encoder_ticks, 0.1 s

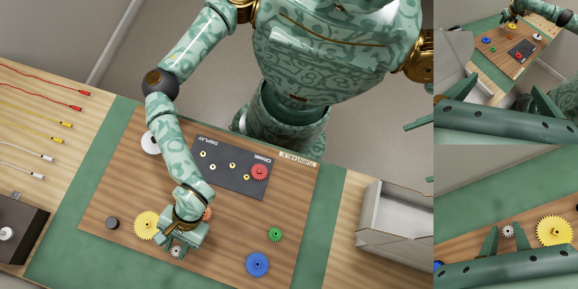R joints 94 24 -76 71 77 -89 -100, 745 -167 863, 55 -6 -83, -11 -99 0, 30. L joints 31 61 38 140 -103 116 -35, 364 271 1053, 42 -65 -63, -82 -57 4, 110. Torso joints 190. Base. Camera 764 -58 1739, -34 -12 -93, -37 93 1
3121,2316,1184,2859,2920,1030,915,30,2397,2738,2479,3646,880,3373,1644,110,190,0,0,2048

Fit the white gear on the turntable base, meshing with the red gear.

3119,2314,1184,2855,2916,1035,913,30,2397,2738,2479,3646,880,3373,1644,110,190,0,0,2048
